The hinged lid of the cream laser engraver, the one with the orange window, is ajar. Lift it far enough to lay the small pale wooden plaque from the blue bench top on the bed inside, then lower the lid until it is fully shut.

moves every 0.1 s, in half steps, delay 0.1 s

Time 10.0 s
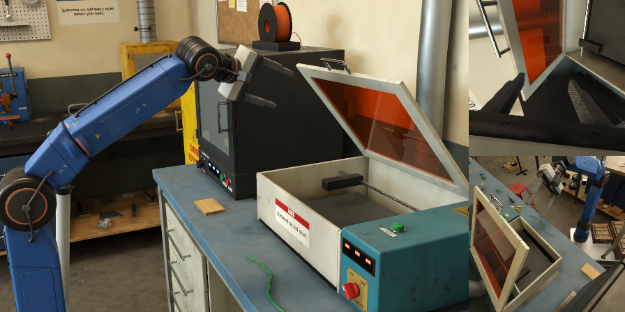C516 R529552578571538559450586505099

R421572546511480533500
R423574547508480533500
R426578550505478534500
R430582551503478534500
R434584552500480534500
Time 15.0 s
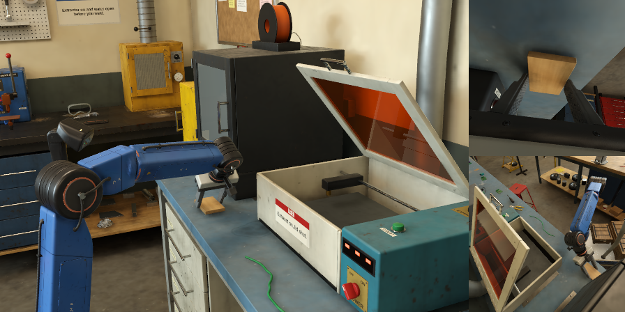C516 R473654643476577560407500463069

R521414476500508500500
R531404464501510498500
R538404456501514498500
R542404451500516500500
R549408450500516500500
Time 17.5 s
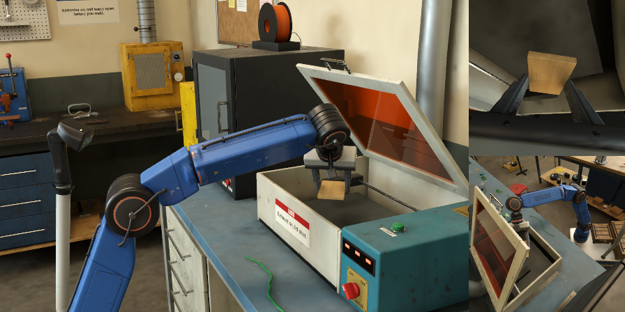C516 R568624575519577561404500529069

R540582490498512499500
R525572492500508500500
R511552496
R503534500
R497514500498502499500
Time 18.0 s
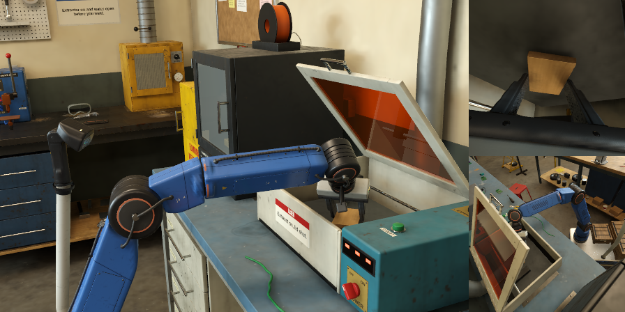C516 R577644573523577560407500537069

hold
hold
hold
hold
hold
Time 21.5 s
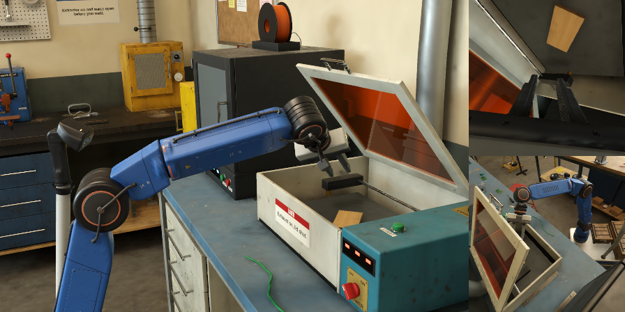C516 R569605570546564562411535530034

R465394488492496464500
R464394487490498462500
R465396486489500464500
R463398484487502465500
R464402487485502466500
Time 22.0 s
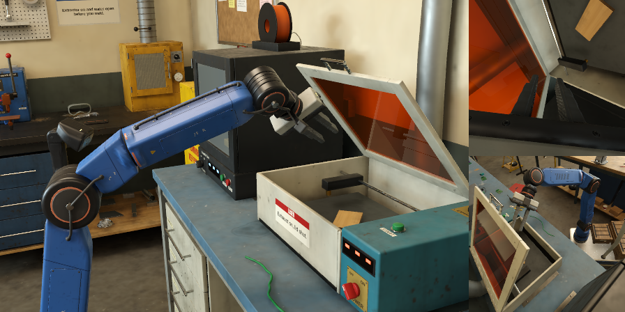C516 R560578566563551558427564523034

R464402487483502464500
R466404487482502466500
R471406488481504467500
R477410490479506469500
R482412493479506469500
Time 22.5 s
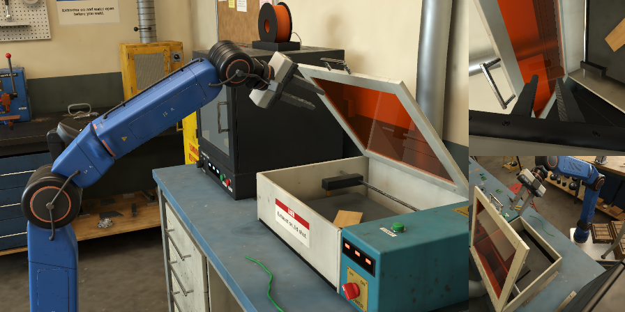C516 R552553563578539548450586512034

R490414497478508470500
R498418499477508472500
R513430506480508475500
R525446511483506480500
R543472521488504487500
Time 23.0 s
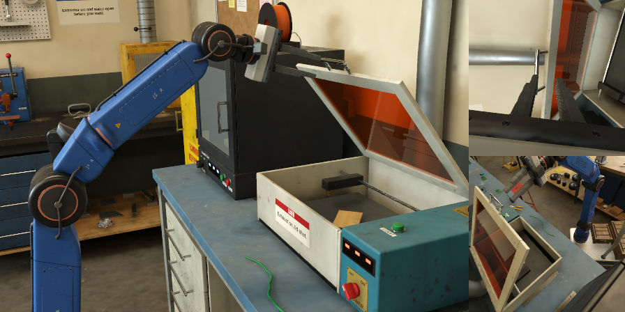C516 R552533563589527536473596496034

R556490524494502492500
R556504524498502496500
R542504518
R522500508
R506498502
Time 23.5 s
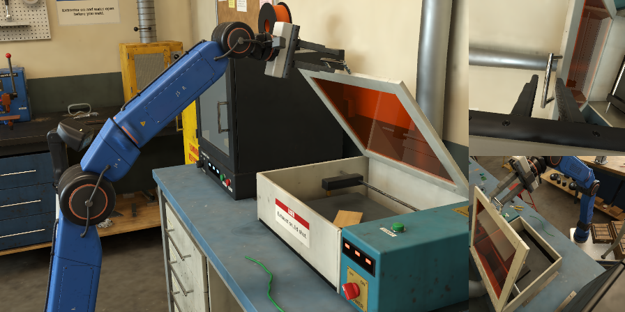C516 R565533568591525534477597492034

hold
R497498500498500499466
hold
R499496502
hold
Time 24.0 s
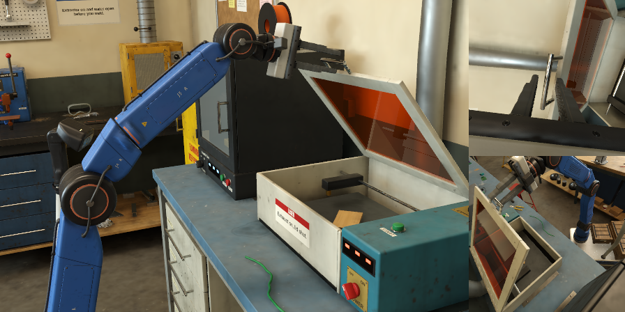C516 R566533568591524533477597491029

hold
hold
hold
R497498500500500500500
hold
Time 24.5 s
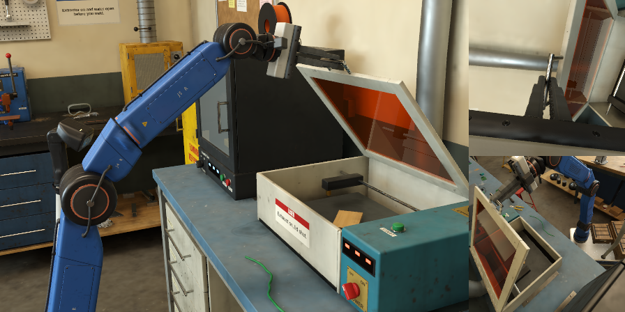C516 R566533568591524533477597492010

hold
R484512494497500503500
R466528487498500506500
R446552480497500510500
R434572475494500513500
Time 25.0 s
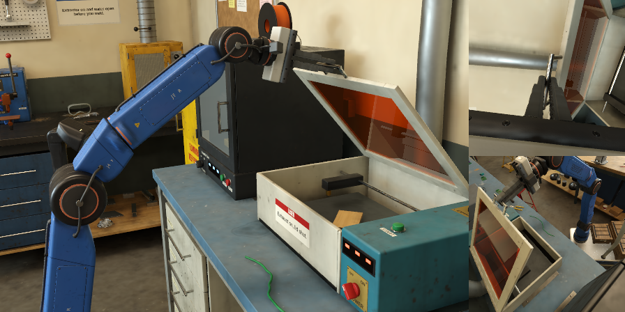C516 R561536566591526534476597491010

R430586474493500515500
R430594474494500516500
R436600476493500518500
R440602478493500518500
R446606480493500518500
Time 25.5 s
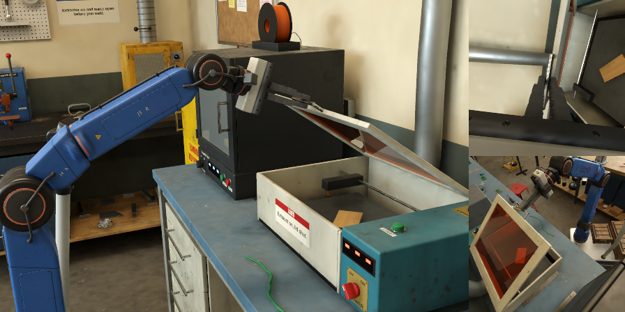C516 R544559560587537533465593488010

R451608484493502515500
R458610485493502515500
R461612487493500518500
R468614488493500518500
R474614491493500518500
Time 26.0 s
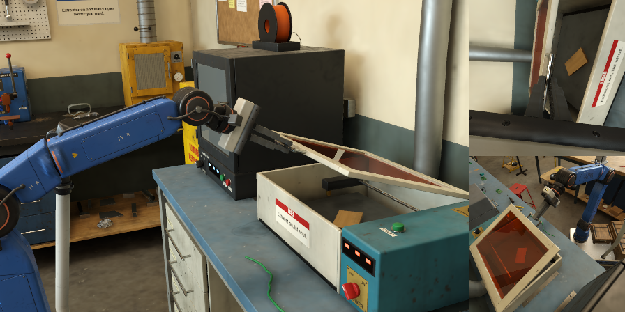C516 R532588556582549531454587483010

R480610493494500516500
R485602495493500515500
R491580498495500512500
R494556500495500509500
R496534499
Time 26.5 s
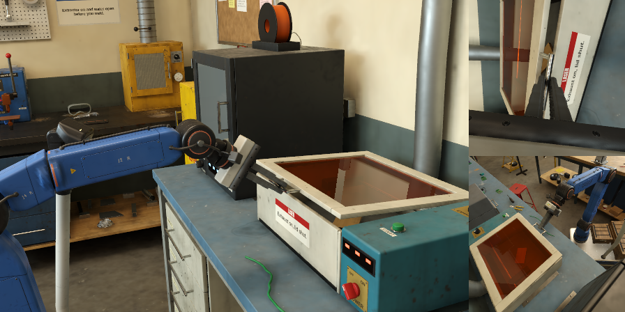C516 R529613554576558529445581480010

R497522500497500503500
R497514500497500503500
R497512500
R497510500
R497508500499500502500
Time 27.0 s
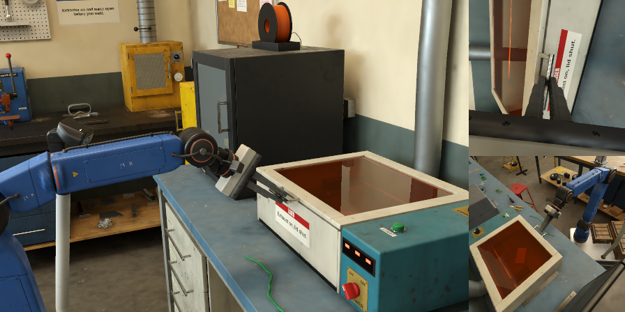C516 R528619554574561528443580479010

hold
hold
R497502500
R498500499
R498498499
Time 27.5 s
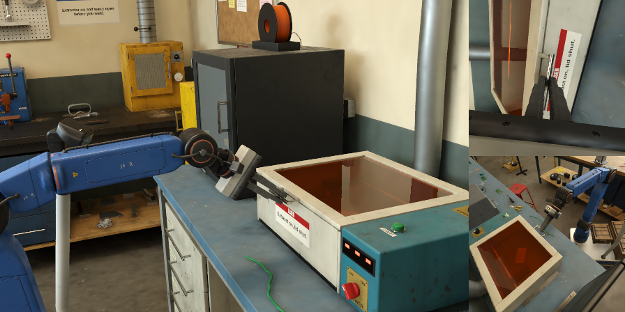C516 R528619554574561528443580479009

R498498499499500502518
hold
hold
hold
R497494500
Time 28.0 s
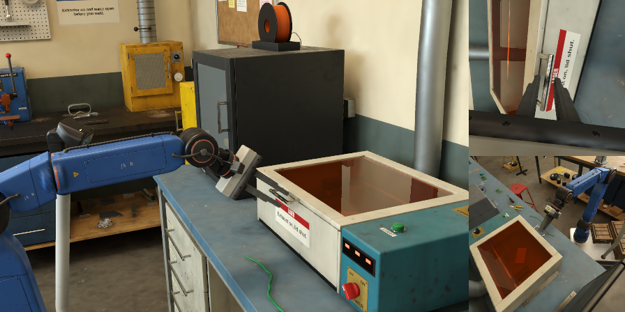C516 R528620554574561528442579479028

hold
hold
hold
hold
hold
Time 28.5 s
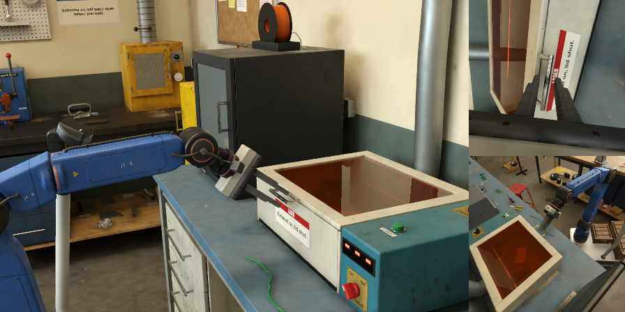C516 R528619554574561528442579479027

R499498504
hold
hold
hold
R481484494
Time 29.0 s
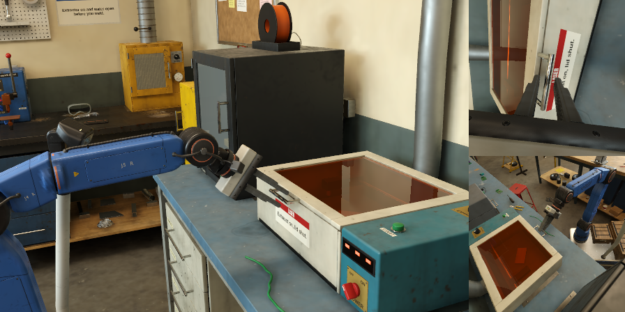C516 R528619554574561528442579479027

R462468489
R443450480
R433442477500500500540
R429438476500500500540
R433442477500500500540
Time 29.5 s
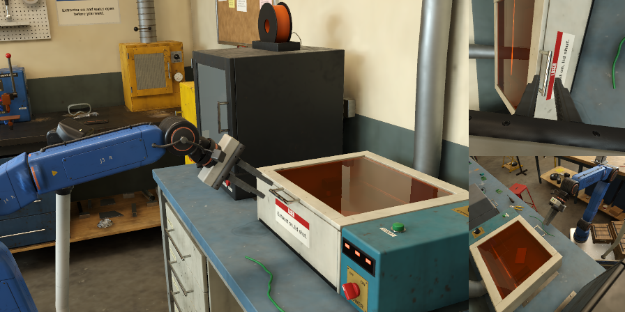C516 R518611550574561528442579479027

R449456483499500502540
R464468490499500502540
R481484497500500500540
R493492499500500500540
R499498502500500500540
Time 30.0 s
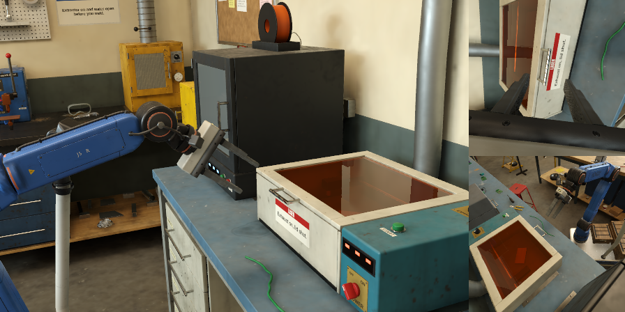C516 R506601546574561528442579479078

R500498503500500500534
hold
hold
hold
hold
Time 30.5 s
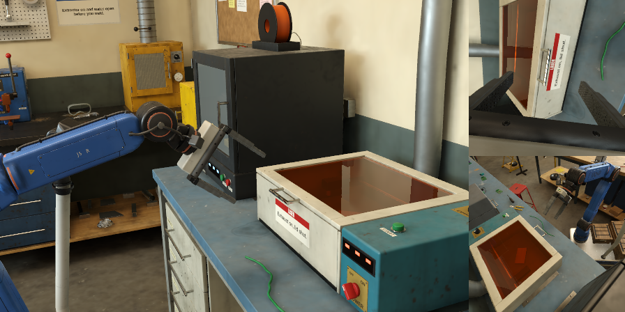C516 R506601546574561528442579479128

hold
hold
hold
hold
hold
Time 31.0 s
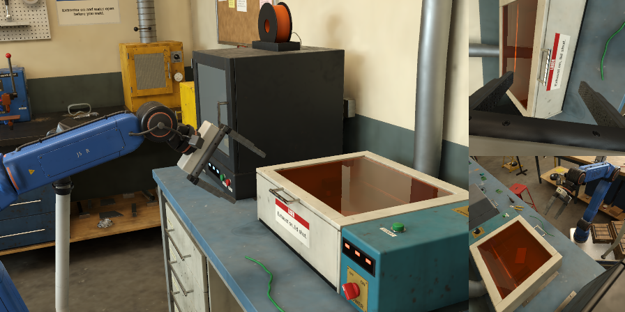C516 R506601546574561528442579479128

hold
hold
hold
hold
hold
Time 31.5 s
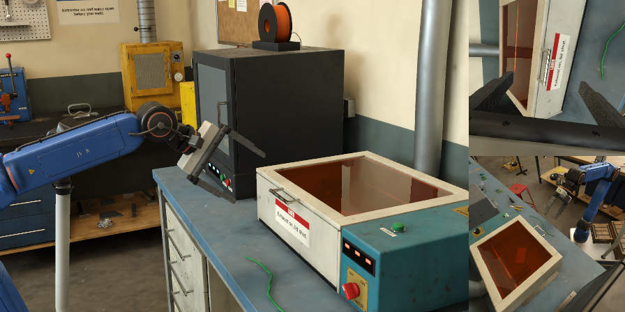C516 R506601546574561528442579479128

done
